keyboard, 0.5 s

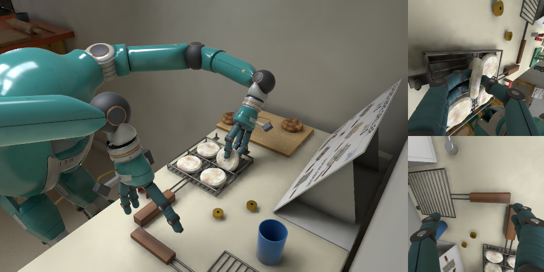R -107 494 445, 24 96 -13, -75 27 61, 126, tips 0 -75 146, 12 74 147, -12 74 147. L 78 556 733, -41 76 -50, -48 -65 -59, 10, tips 0 14 145, 12 -12 147, -12 -14 147. Base. Camera 608, 0 56 83, 100 0 0

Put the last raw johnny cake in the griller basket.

L> a2 r5 s1 i1 l1 z14 thumb 0 12 1 index 0 -11 1 middle 0 -11 1
